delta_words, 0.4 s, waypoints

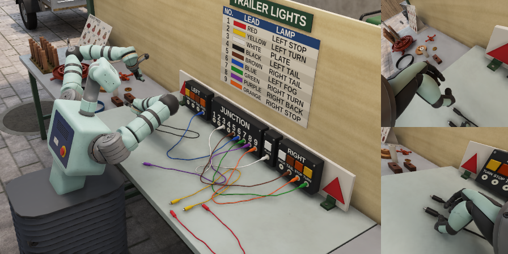R -258 1095 1974, -38 88 29, 61 0 79, 11, tips 14 23 91, 14 56 92, 5 36 63. L -250 927 2086, 44 90 -7, 38 -26 -89, 12, tips 15 -22 90, 14 -57 91, 5 -37 62. Base. Camera 1918, 0 50 87, 100 0 0

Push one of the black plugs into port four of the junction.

R left 15 down 24 away 11 ccw 1 close 1t500500500i500500499m500500500 L right 0 close 1t500500500i500500500m500500501 B500500500
